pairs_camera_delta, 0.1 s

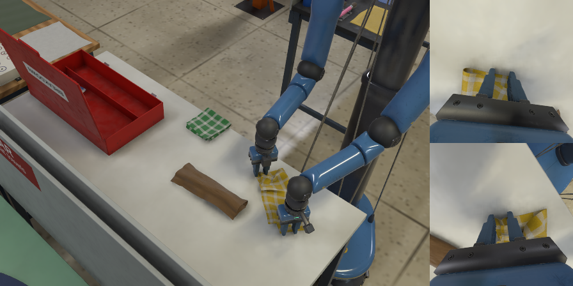R 171 106 1694, -3 69 72, 97 -15 18, 27. L 248 291 1519, -3 69 72, -98 12 -15, 29. Base. Camera 1305, 3 -69 -72

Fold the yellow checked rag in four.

R: position x=-1 y=+1 z=+2 grip=-4 | L: position x=+0 y=+2 z=+2 grip=-5 | base forward=+0 left=+0 turn_left=+0.0
